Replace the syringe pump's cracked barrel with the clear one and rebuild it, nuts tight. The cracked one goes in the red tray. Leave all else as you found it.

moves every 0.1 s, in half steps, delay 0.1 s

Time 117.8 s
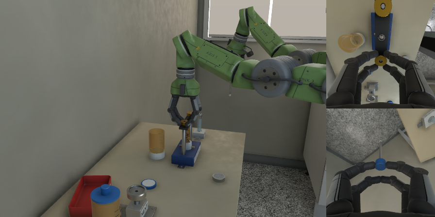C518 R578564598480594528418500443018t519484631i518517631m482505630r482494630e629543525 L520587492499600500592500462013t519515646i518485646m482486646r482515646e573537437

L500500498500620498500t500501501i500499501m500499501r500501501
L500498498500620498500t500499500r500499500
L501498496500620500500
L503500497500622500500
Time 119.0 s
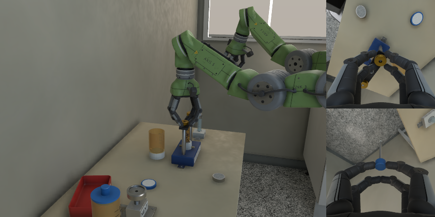C518 R578564598480594528418500443018t519484631i518517631m482505630r482494630e629543525 L520587492500600500401500488017t519516647i518483647m482484647r482516647e572546439

L503500497500620500500e500502500
L500498498500620500500e498500502
L500498498500622500500e498500502
L500498498500620500500
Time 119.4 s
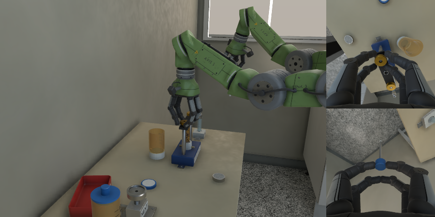C518 R578564598480594528418500443018t519484631i518517631m482505630r482494630e629543525 L520587492500600499427500568017t519516647i518483647m482484647r482516647e572546439

L501498496502612500500t500496500i500504500m500504500r500496500
L501498496502572500500t500497499i500504499m500504499r500496499
L501500496500528500500t500492497i500510496m500510496r500490496
Lt500499499i500502499m500501499r500499499
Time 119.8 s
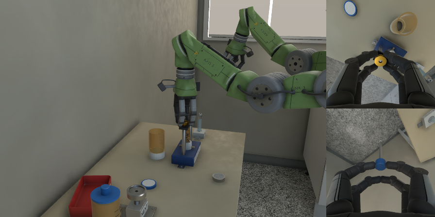C518 R578564598480594528418500443018t519484631i518517631m482505630r482494630e629543525 L520587492500600500483500599010t519513647i518486647m482487647r482513647e572548439

L502498498500490500500t500495498i500507497m500507497r500493497
L502496498500450500500t500492497i500511496m500512495r500488495
L500498498500406500500i500512495m500514495r500487495
L501498496500382500500t500493497i500512495r500488495
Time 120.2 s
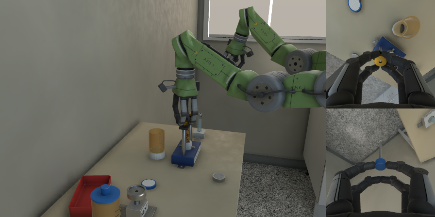C518 R578564598480594528418500443018t519484631i518517631m482505630r482494630e629543525 L520587492500600499461501592001t519508645i518491645m482491645r482509645e572547439

L501496496502378502500t500493497i500512495m500513495r500488495
L500496498500378502500t499492496i500514493m500514493r500486493
L500496498500378500500t499491496i500514493m500515493r500485493
L500496498502378500500
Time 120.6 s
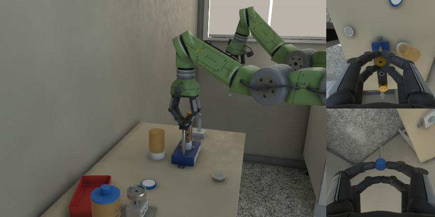C518 R578564598480594528418500443018t519484631i518517631m482505630r482494630e629543525 L520587492500600499404500528000t519507644i518492645m482493645r482508645e573542438

L500496498502380500500m500514493
Ri501477484 L500496498500378500500
Ri501477484 L500496498500378500500
Ri501477484 L500496498500378500500
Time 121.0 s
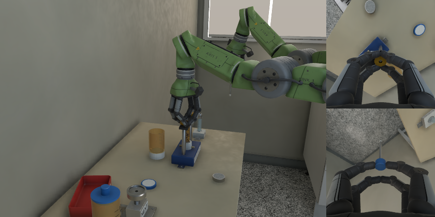C518 R578564598480594528418500443018t519484631i518517631m482505630r482494630e629543525 L520587492500600500417500444000t519506644i518492645m482493644r482507645e573537437

Ri501477484 L500496498500378500500e500484500
Ri501477484 L500496498500378500500
Ri501477484 L500496498500380500500e500492500
Ri501477484 L500496498502380500500e498500502
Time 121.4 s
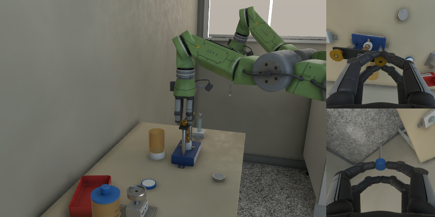C518 R578564598480594528418500443018t519484631i518517631m482505630r482494630e629543525 L520587492500600499491499400000t519507644i518492645m482493644r482508645e574533437

Ri501477484 L500496498502378500500e498500500
Ri501477484 L500496498500378500500e498498502
Ri501477484 L500496498500378500500e497500503
Ri501477484 L502496498500378500500e498500502
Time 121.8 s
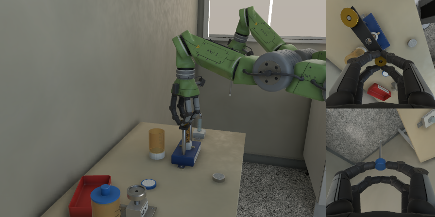C518 R578564598480594528418500443018t519484631i518517631m482505630r482494630e629543525 L520587492500600500571500430000t519507644i518493644m482493644r482508645e574533437

Ri501477484 L502496498500378500500e498500502
Ri501477484 L500496498500378500500e500498502
Ri501477484 L502496498500378502500e500498500
Ri501477484 L502496498500378502500e500502502
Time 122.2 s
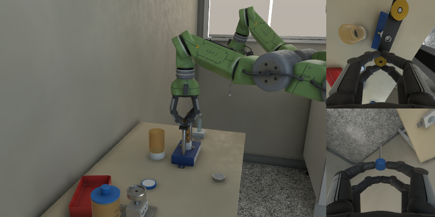C518 R578564598480594528418500443018t519484631i518517631m482505630r482494630e629543525 L520587492500600500599500511000t519507644i518493644m482493644r482508645e574533437

Ri501477484 L500496498502378500500
Ri501477484 L500496498502378500500
Ri502477484 L502496498500386500500t499492496
Ri502477484 L500496498500426500500t499496498i500508496m500508496r500491496
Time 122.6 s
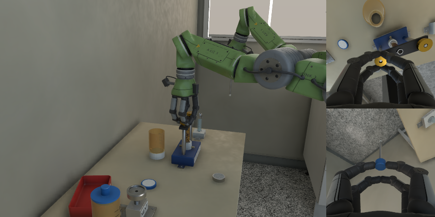C518 R578564598480594528418500443018t519484631i518517631m482505630r482494630e629543525 L520587492500600500555500584000t519507644i518493644m482493644r482508645e574531437

Ri502477484 L500496498500470500500t499504501i500499500m500499500r500501500
Ri502477484 Lt499509502i500492502m500492502r500508502e498526502
Ri502477484 Lt500509502i500491502m500491502r500509502e498526502
Ri502477484 Lt500508502i500491502m500492502r500508502
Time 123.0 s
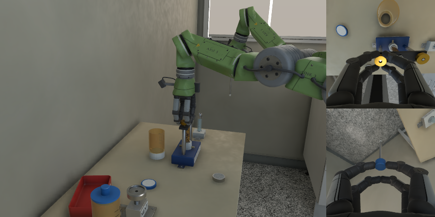C518 R578564598480594528418500443018t519484631i518517631m482505630r482494630e629543525 L520586492500600500534500594007t518512646i518489645m482488646r482512646e574530437

Ri502477484 Lt500503500i500495501m500494501
Ri502477484 L501500496500508500500i500499500m500498500r500501500
Ri502477484 L503500497500548500500t500499500m500501500
Ri502477484 L503500497500592500500
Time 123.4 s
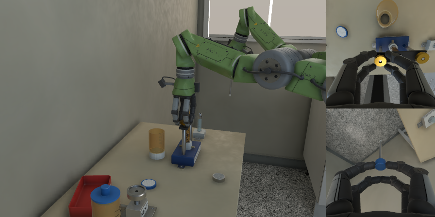C518 R578564598480594528418500443018t519484631i518517631m482505630r482494630e629543525 L520586492500600500540500592018t518517646i518483647m482482647r482517647e574532437

Ri502477484 L503500497500616500500r500499500
Ri502477484 L501500496500620500500
Ri502477484 L501500496500620500500
Ri502477484 L500498498500620500500
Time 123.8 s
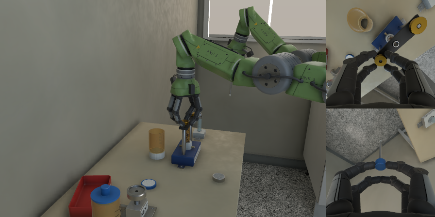C518 R578564598480594528418500443018t519484631i518517631m482505630r482494630e629543525 L520587492500600500594500533017t518516647i518483646m482484647r482516647e574535437

Ri502477484 L500498498500620500500
Ri502477484 L502500498500620500500
Ri502477484 L501500496500620500500
Ri502477484 L501498496500620500500
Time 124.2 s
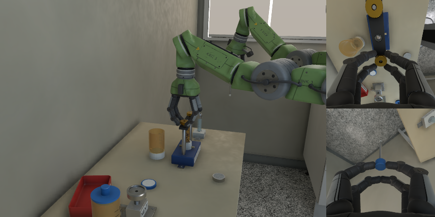C518 R578564598480594528418500443018t519484631i518517631m482505630r482494630e629543525 L520587492499600500586500449017t518516647i518483646m482484647r482516647e573539438

Ri502477484 L500498498500620498500
Ri502477484 L500498498500620500500
Ri502477484 L501498496500618500500
Ri502477484 L503500497500620500500
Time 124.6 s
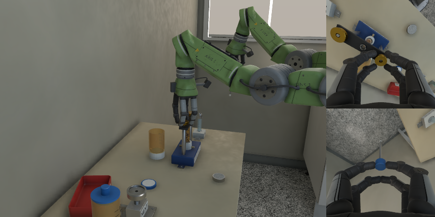C518 R578564598480594528418500443018t519484631i518517631m482505630r482494630e629543525 L520587492500600500516500401017t518516647i518483646m482484647r482516647e573542438

Ri502477484 L502500498500620500500
Ri502477484 L500498498500620500500
Ri502477484 L500498498500620500500e497502503
Ri502477484 L501500496500620500500
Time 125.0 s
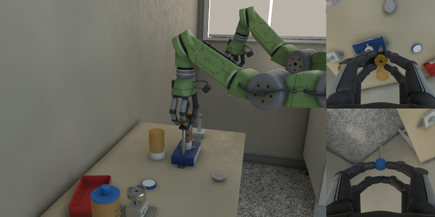C518 R578564598480594528418500443018t519484631i518517631m482505630r482494630e629543525 L520587492500600500435500424017t518516647i518483646m482484647r482516647e572546439

Ri502477484 L503500497500618500500e498500502
Ri502477484e500500500 L503498497500618500500e500496502
Ri502477484e498502502 L500496498500620502500e500492502
Ri502477484 L500498498500620500500
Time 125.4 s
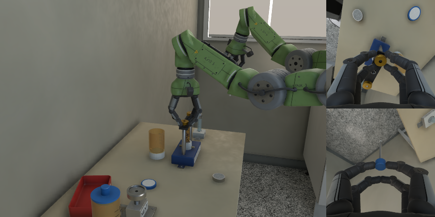C518 R578564598480594528418500443018t519484631i518517631m482505630r482494630e629543525 L520587492500600500400500500017t518516647i518483646m482484647r482516647e572545439

Ri502477484 L501500496500620500500
Ri502477484 L500500498500612500500t500497500i500503500m500503500r500497500
Ri502477484 L503500497500572500500t500494500i500505500m500505500r500494500
Ri502477484 Lm500505500
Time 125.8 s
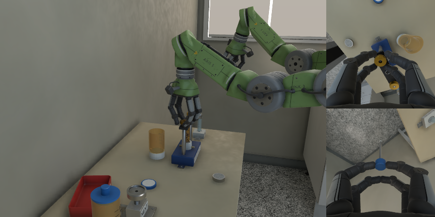C518 R578564598480594528418500443018t519484631i518517631m482505630r482494630e629543525 L520587492500600500432500573014t518515647i518484646m482485647r482515647e571547439

Ri502477484 Lt500499499i500501499m500502499r500498499
Ri502477484 L500498498500492500500t500495498i500506498m500507497r500493497
Ri502477484 L500498498500454500500i500506498
Ri502477484 L500496498502410500500
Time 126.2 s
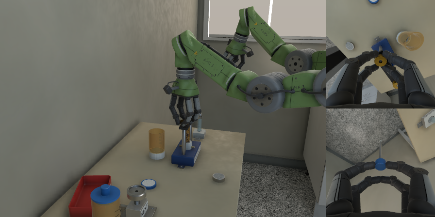C518 R578564598480594528418500443018t519484631i518517631m482505630r482494630e629543525 L520587492500600500434500575008t519512646i518488646m482489646r482511646e571548439

Ri502477484 L501496496502388502500m500505499
Ri502477484 L503498497500384500500t500496498i500505498m500506498r500495498
Ri502477484 L502498498500384500500i500506498m500507498r500494498
Ri502477484 L500498498500384500500t500495498
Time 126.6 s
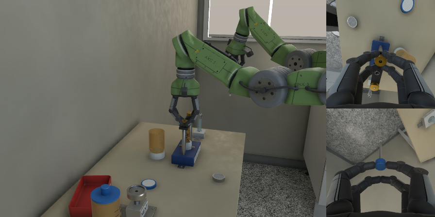C518 R578564598480594528418500443018t519484631i518517631m482505630r482494630e629543525 L520587492500600500400500502003t519509646i518490646m482491646r482509646e572544438

Ri502477484 L500496498500384500500
Ri502477484 L501498496500382500500
Ri502477484 L502498498500382500500m500507497
Ri502477484 L502498498500384500500
